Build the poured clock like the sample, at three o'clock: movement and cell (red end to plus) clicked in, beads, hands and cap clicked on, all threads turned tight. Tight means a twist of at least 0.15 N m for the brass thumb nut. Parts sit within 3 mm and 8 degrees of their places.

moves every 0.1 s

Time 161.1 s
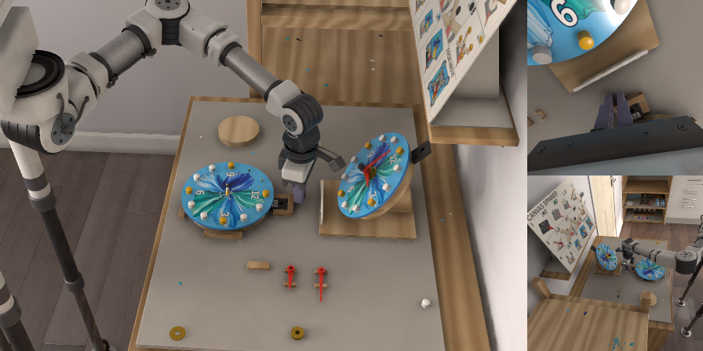C544 R517765505500600500467500406016e449685561

hold
hold
R499503501
R499494501
R499486501
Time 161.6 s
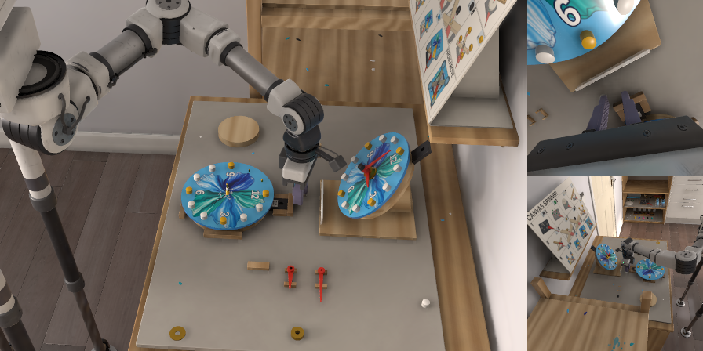C544 R517764506500600501467500406024e449685561

R499479500499500500500
R500484500
R500493500
hold
hold
hold
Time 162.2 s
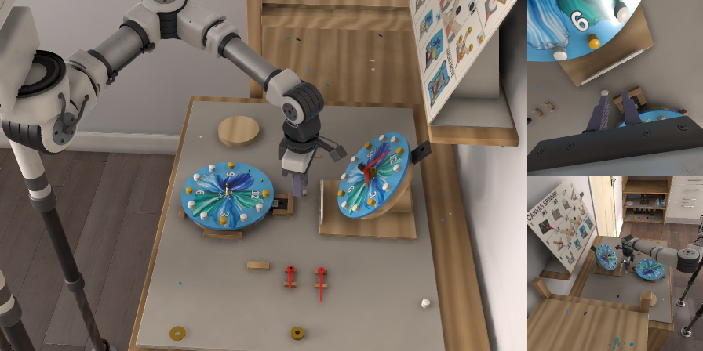C544 R517759506500600500467500406024e448682561

hold
R501495503500492500500
R503490506500483500500
R504493510500471500500
R505500512500465500500
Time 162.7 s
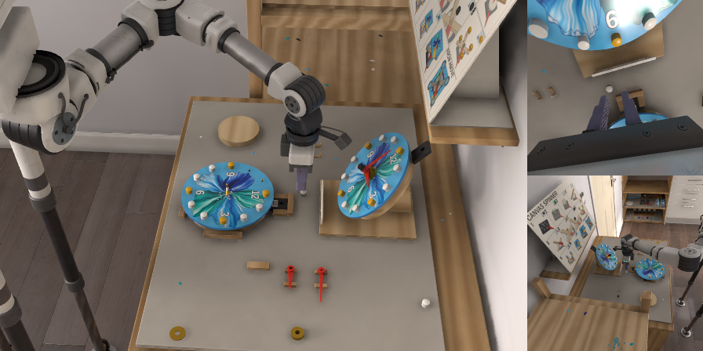C544 R518756509500600500495500400024e447680561

R504509510500470500500
R503513506500482500500
R501510502500492500500
hold
hold
hold
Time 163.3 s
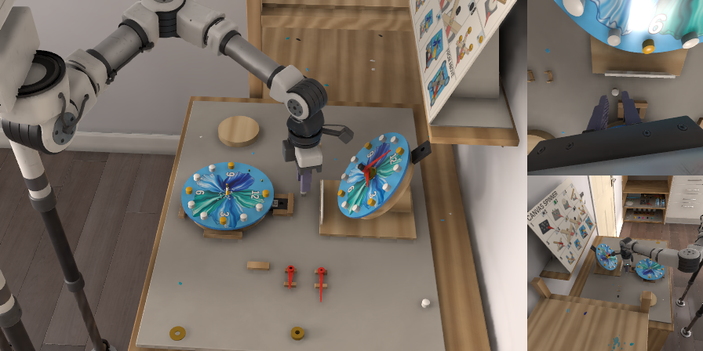C544 R519760511500600500519500402024e447681561

hold
R500507500
R500514500
R500517500
R500514500
R500510500
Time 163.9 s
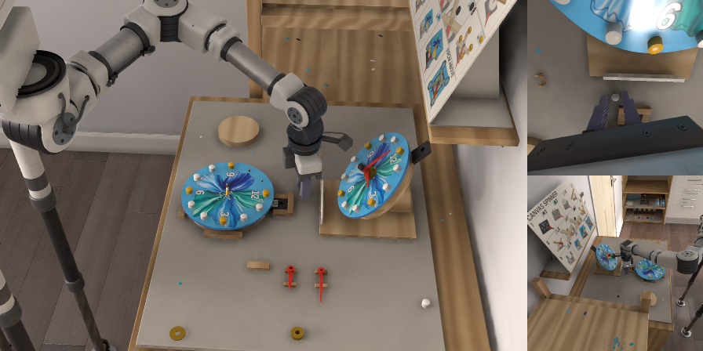C544 R519766511500600500518500402024e448684561

R500506500
hold
hold
R500500500500500500476
hold
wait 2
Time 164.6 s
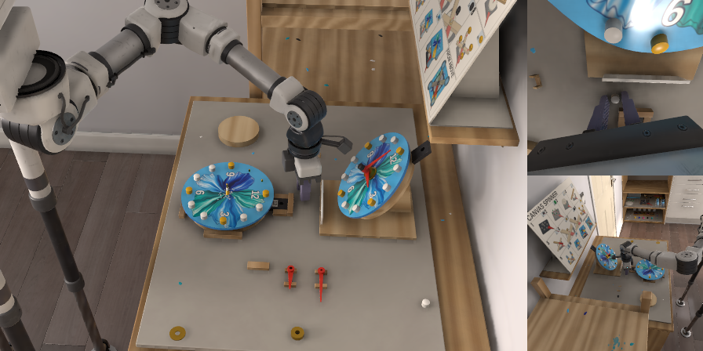C544 R519767511500600500518500402016e448685561

hold
hold
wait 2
R499488500
R496476501
R486466505
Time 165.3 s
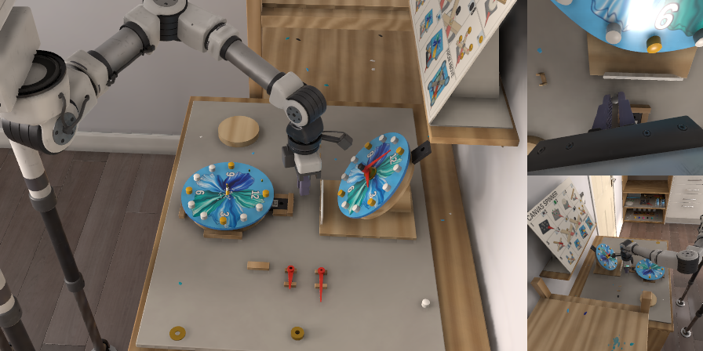C544 R519763511500600500518500402013e447682562

R474466510
R461475515
R452487518
R449498519
R453504518
